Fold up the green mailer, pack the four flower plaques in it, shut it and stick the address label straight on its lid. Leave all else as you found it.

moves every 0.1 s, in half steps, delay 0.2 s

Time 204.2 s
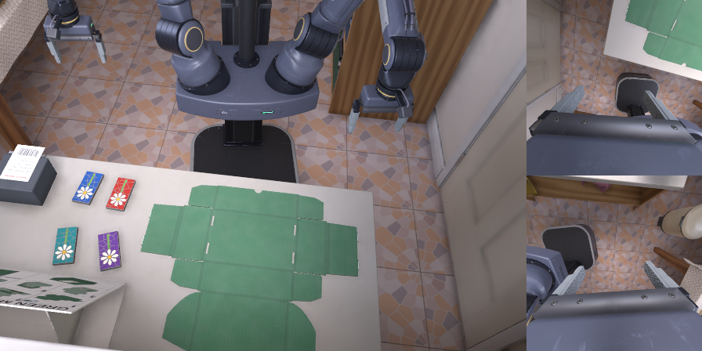C555 R388705487500600500400500494110e443620536 L584700428500600500400500494110e583623504

hold
R502500501 B500503499
B499512495
R502498501 L502500501 B497525490
B496538485
B496549482
B496557478
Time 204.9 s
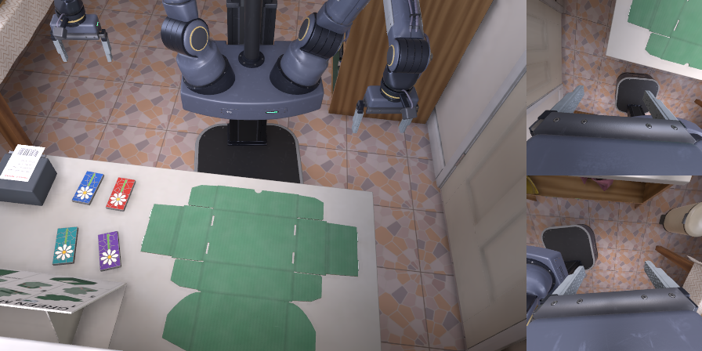C555 R396705492500600500400500496110e453620539 L590700428500600500400500496110e591623504

B495563476
L499498502 B494568474
B494567474
B495564475
B496560477
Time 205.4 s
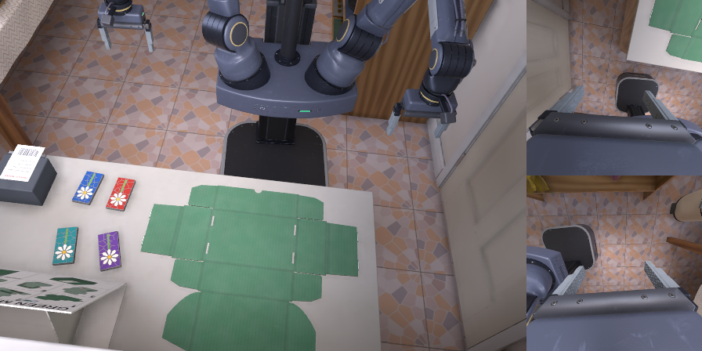C555 R426705505500600500400500505110e485620547 L613700425500600500400500505110e620623500

B496553480
B496544483
B497531488
B498518493
hold
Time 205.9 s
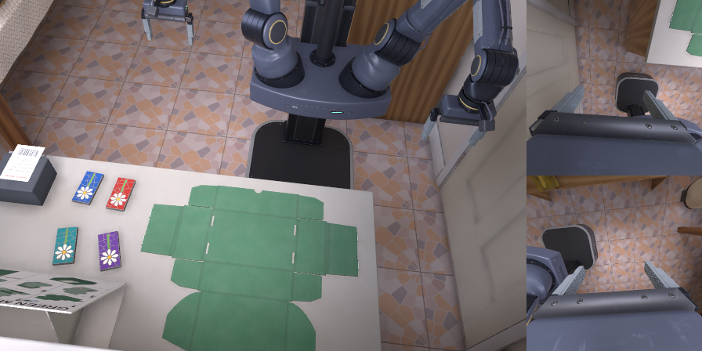C555 R449705513500600500401500512110e511620552 L631700421500600500401500512110e643623496

hold
hold
hold
hold
hold
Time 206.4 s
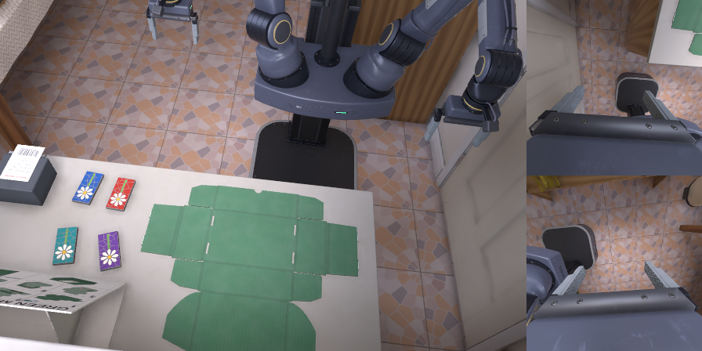C555 R450705514500600500401500512110e513620552 L632700420500600500401500512110e644623495

hold
R500502503 L500502503
R502512501e500512500 L502512501e500512500
R502528501e500530500 L502528501e500530500
R500544500e498542499 L500542500e500544500
R499552502e497544498 L499552502e500544497
R499550502e497542498 L499552502e500544497
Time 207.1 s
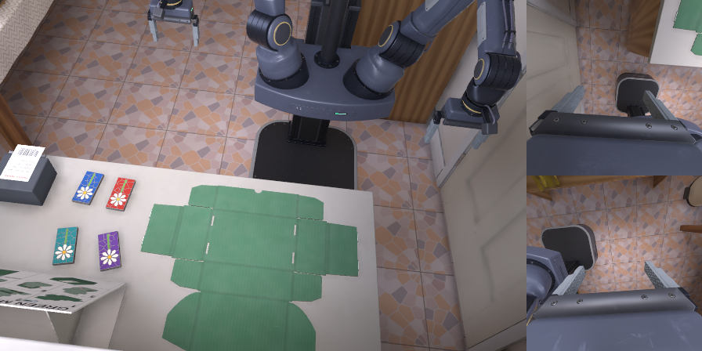C555 R451710514500600500401500512110e513625552 L632704420500600500401500512110e644628495

R500544500e500542500 L500546503e500542500
R502540501e502542501 L502540501e500542500
R500542503e502542501 L502540501e500542500
R500540503e500542500 L499538502e500542500
R500534500e503544502 L500532503e500542503
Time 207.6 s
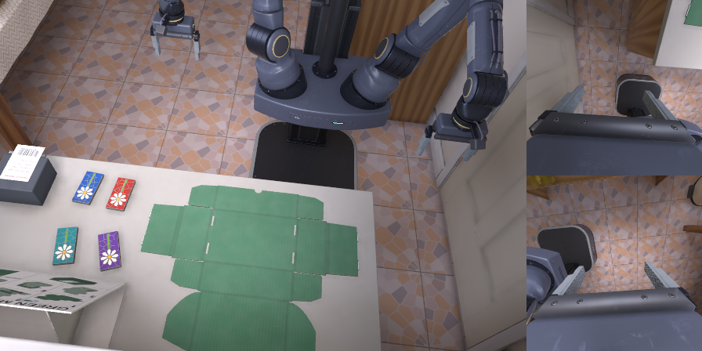C555 R450722514500600500401500512110e513636551 L632717420500600500401500512110e644639495

R500516500e505534504 L502518501e500532503
L502504501
hold
hold
hold
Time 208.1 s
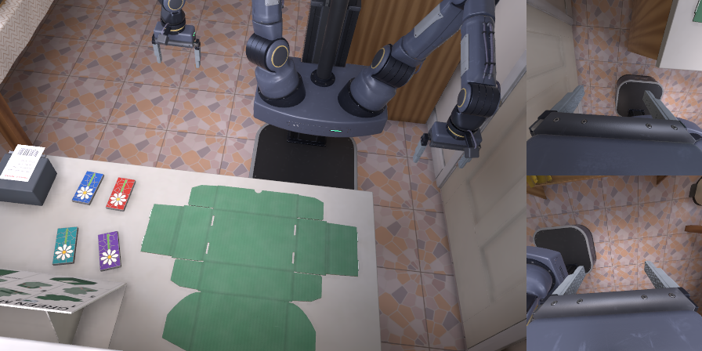C555 R450727514500600500401500512110e513642552 L632722420500600500401500512110e644645496

R514504458494500501490 L480508460491494516460
R526504412489500502500 L460514420480490533500
R532504391486500502500 L451518398476488542500
R531504393484500501500 L450516400476486542500
R530504390484500501500 L449516399474484541500
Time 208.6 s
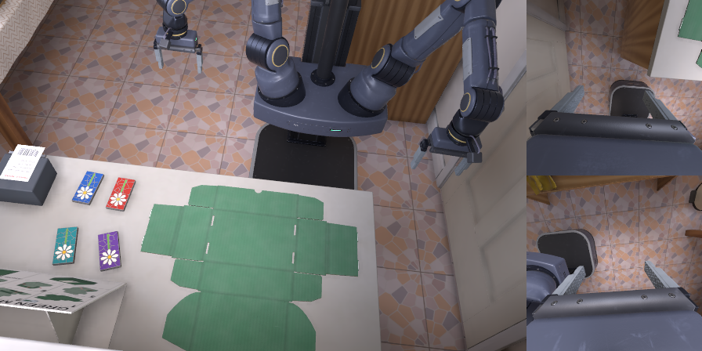C555 R454728502499600495401500512110e510642551 L627724410486599491401486508110e644647489

R530504390483500502500 L449516399473486542500
R531504388483500502500 L450516397473486542500
R532502391483498502500 L453514400473486542500
R531502388483498502500 L450514397473486542500
R532502391484500501500 L450518400476486542500
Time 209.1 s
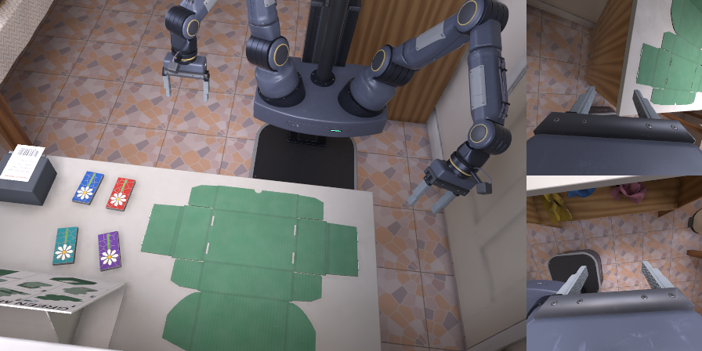C555 R462730474498598482401500512100e501642544 L614728383454583468412453503070e647655474

R531504393484500501500 L451524406477486538500
R531504388483500502500 L456538412479488534500
R530502390483500502500 L463558430485492524500
R532502391483500502500 L471574448
R529502392484500501500 L480552473496498505500
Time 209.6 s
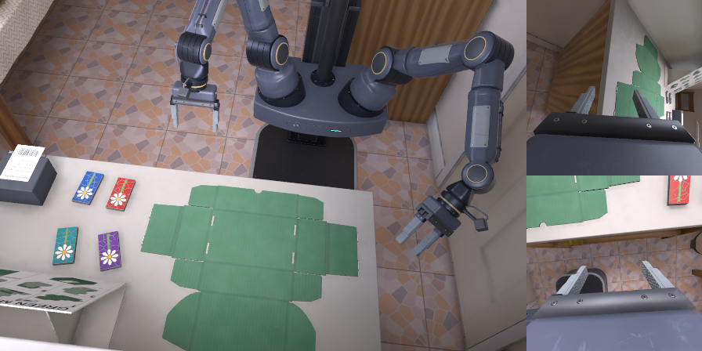C555 R470731445496595470401500512100e490644531 L601736359436557449431428506070e653672458

R529502394484498501500 L493518492
R529502394483498502500
R531504393483500502500
R530504390483500502500
R529502392483500502500
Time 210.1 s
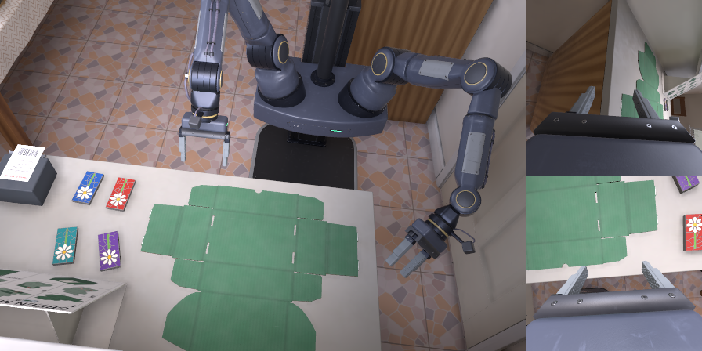C555 R478732416495590457401500511100e483649512 L599745354435553446434426507070e653678453

R530502390483500502500
R528502393484500501500
R529502392486500502500e507538418
R527504390485500504500
R530504390483500502500
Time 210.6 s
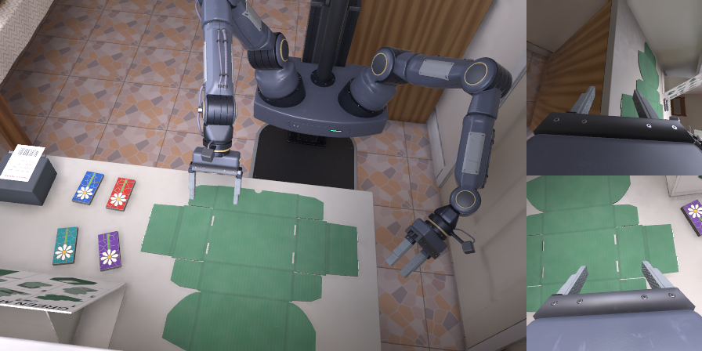C555 R486733388495584446401501511100e484656491 L598745354435553446434426507070e653678453

R529506392483500502500
R522514401486500502500
R517528405488500503500
R507552420 L499498502
R500568437496500502500
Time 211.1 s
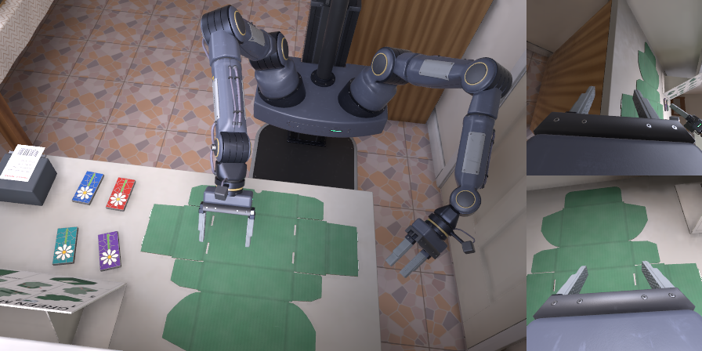C555 R494736359494576436401501511100e490669470 L599745354435553446434426507070e653678453

R495552464
R494520488
hold
hold
hold
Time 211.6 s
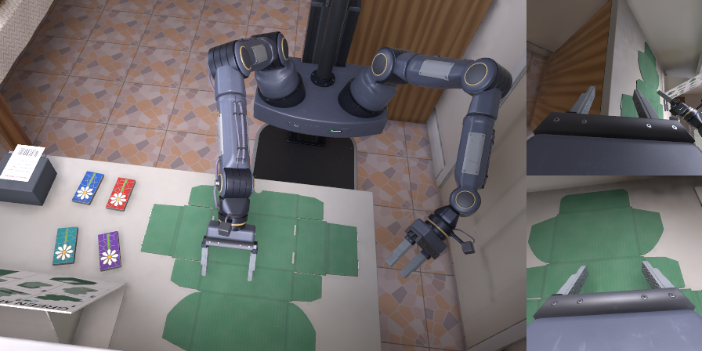C555 R494747348493575434401500511100e492679462 L598745354435553446434426507070e653678453

R498498503
hold
L500496503
hold
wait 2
R502512501498500499500
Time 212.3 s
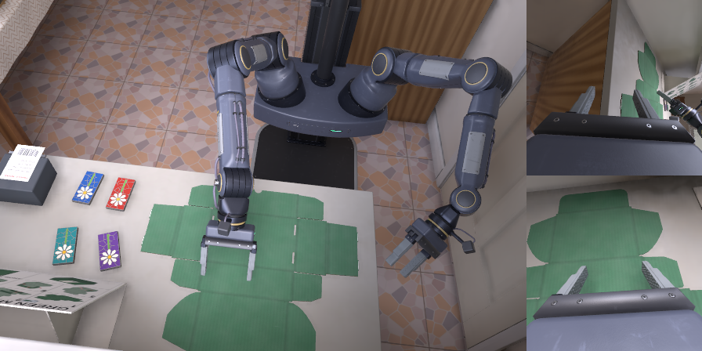C555 R494747348493575434401500511100e492679462 L598745354435553446434425507070e653677453

R502524501
R502526501
R499514502
R499510502
R499510502
R500512503
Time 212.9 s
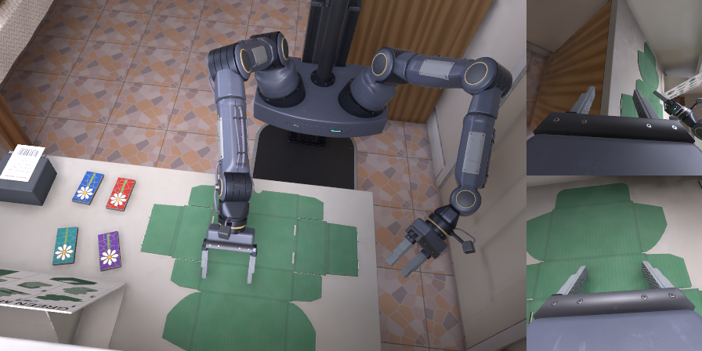C555 R494751348493574433401500510100e492680461 L598745354435553446434425507070e653677453

R504510505
R527508520
R552508537
R571508549
R571508549 L499500502
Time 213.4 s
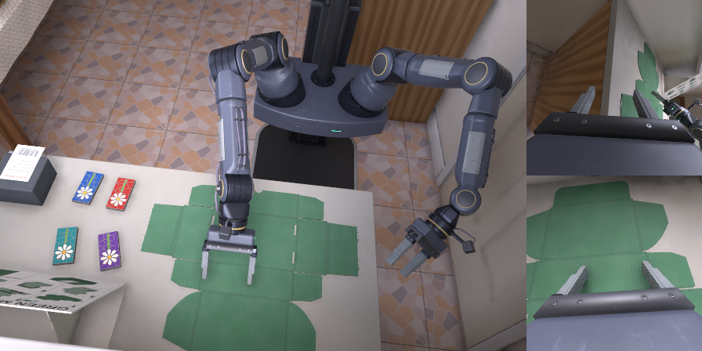C555 R497753350493573433401500511100e495677462 L598745354435553447434426507070e653677453

R573508550
R574508551e551468516
R573508550
R571508549
R573508550503498500500
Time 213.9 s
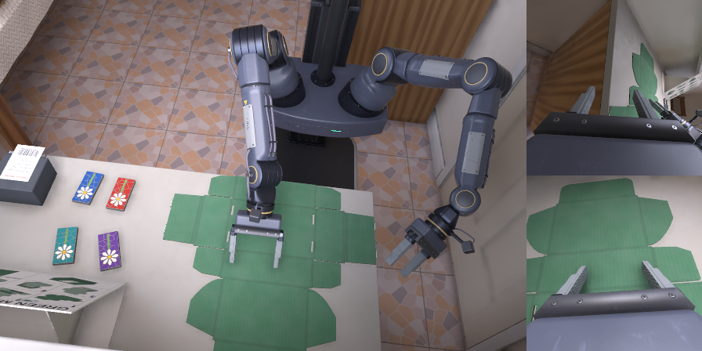C555 R514753361493573432401500511100e509666467 L598745354435553447434425507070e653678453

R570508550
R574508551
R574508551
R572508551
R570508550
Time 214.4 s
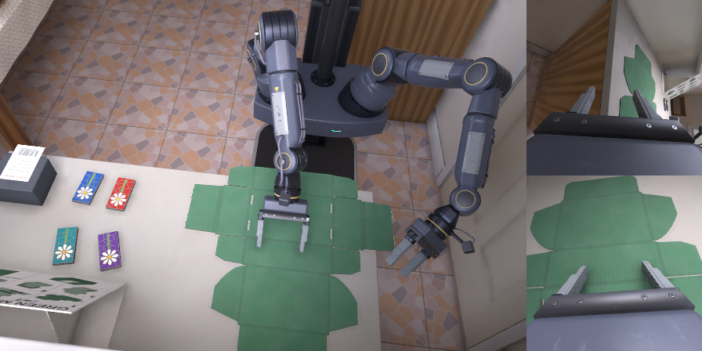C555 R532753373493574433401500510100e526660473 L598745354435553446434425507070e653678453

R572508551
R574508551
R573508550
R567508548
R543508532
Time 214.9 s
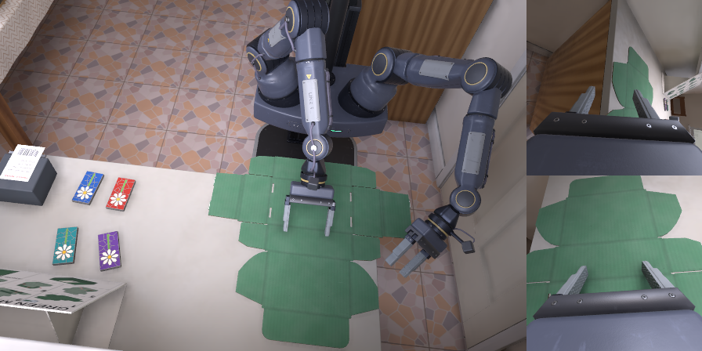C555 R549753384493573432401500511100e544657482 L598745354435553446434425507070e653678453

R520508517
L499498502
hold
R503504510500500500510 L497500500
R507490530496500499500 L483512490498502499500
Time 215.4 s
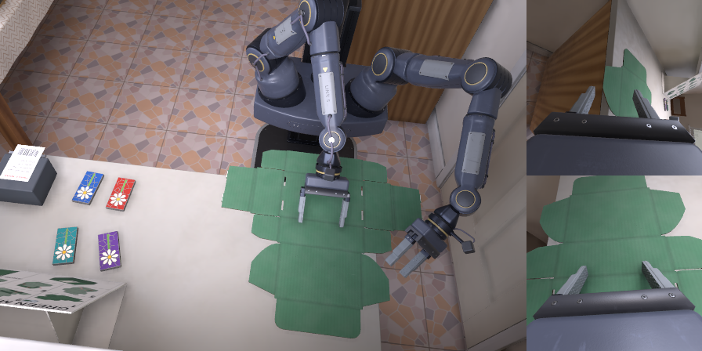C555 R556753389493573432401500510100e548656485 L598745354435553446434425507070e653678453

R511476558489500502500 L468522479
R512474577483500502500 L464524478
R512484587480502503500 L470520480500502500500
R511494586480502503500e656586635 L473520482
R508502576482502501500e631604621 L475516484
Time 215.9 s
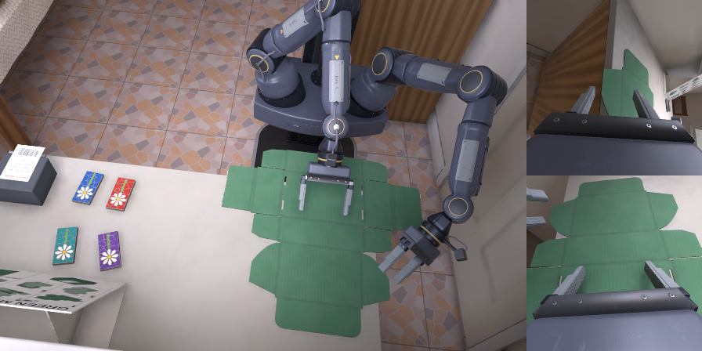C555 R558750401492567426401500510110e570659506 L593749350434553447433426508070e649683448

R503510550487502500500e585584577 L475514484
R500512520 L478514483
R499514502 L476514485
R499516502 L478514486
R499516502 L486498492496500499500
